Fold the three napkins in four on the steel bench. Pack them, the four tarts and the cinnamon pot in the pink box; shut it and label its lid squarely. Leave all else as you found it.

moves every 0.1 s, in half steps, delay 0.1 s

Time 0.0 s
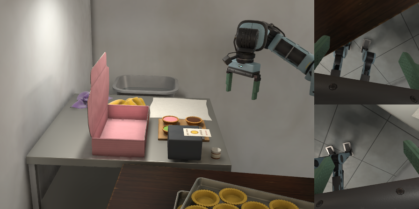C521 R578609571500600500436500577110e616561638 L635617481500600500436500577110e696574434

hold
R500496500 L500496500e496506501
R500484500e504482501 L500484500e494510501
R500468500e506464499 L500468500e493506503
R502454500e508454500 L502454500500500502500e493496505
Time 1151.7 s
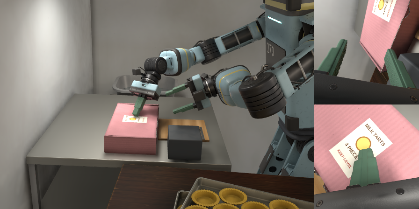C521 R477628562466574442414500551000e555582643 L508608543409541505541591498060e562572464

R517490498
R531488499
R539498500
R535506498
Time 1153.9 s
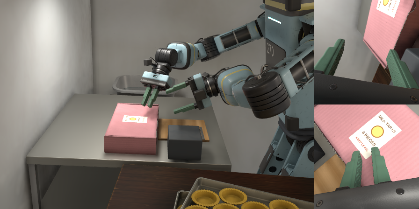C521 R488618566465574443415500553020e557581657 L508605539408539505539592498067e564570460

R516468540502510498500 L503492488
R517468543502512498510 L501492488500500502500
R517466545500512498500 L501490488e504488491
R516466549502512498510 L500492490502500502503e504488491
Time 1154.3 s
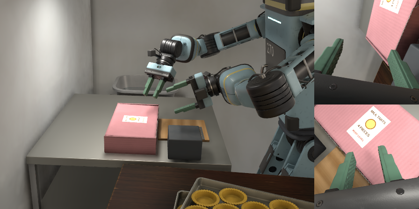C521 R491612574462576447419500558040e558579664 L509603537408538505538592498071e565569458

R517468551503514497500 L500494490
R518468549503514497510 L500494490
R516472547502514498500 L502494490500500502500
R515472544502512498510 L502492492500500502504
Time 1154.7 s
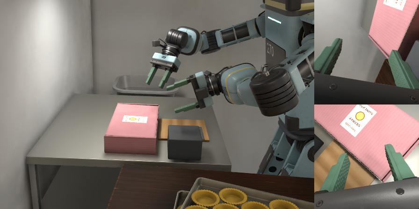C521 R496604586458577453426500567060e562576675 L509602534407537505537593498074e567567455

R514478540502510498500 L502494492
R513480534502510498510e509482526 L499496494
R510484527500508498500 L499498496
R508488520500506498500 L501498496
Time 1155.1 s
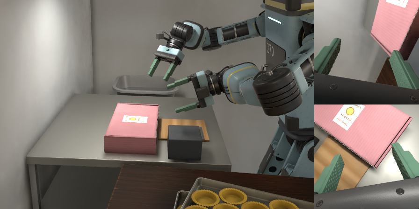C521 R499599593455578457431500572080e564574680 L509600533407536505536593498078e568566454

L500498498
hold
hold
hold
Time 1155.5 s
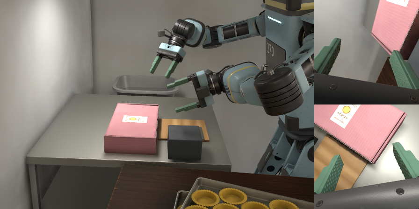C521 R500598596455579458433500574080e564573682 L509600533407536505536593498078e568566454

B499500500
B491500500
B477500500
L506498499500500502500 B462500500
B450500501
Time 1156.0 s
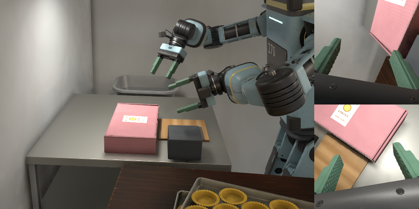C521 R504598595455579458433501574080e573573681 L514601532407537505537593498078e577566454

B444499501
B445499500
B452500500
B464500500
